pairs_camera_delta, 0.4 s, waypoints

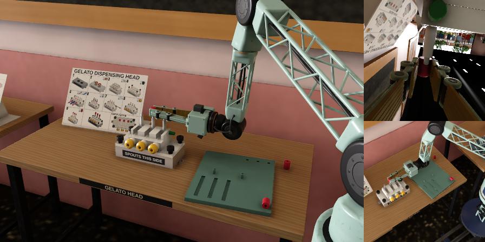R -108 -40 1506, -93 -18 33, -37 37 -85, 24. Base. Camera 765, 2 -92 -40

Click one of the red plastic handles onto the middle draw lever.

position x=+1 y=+9 z=+4 rotation rx=-0.4 ry=+0.1 rz=-0.4 grip=-9 | base forward=+0 left=+0 turn_left=+0.0
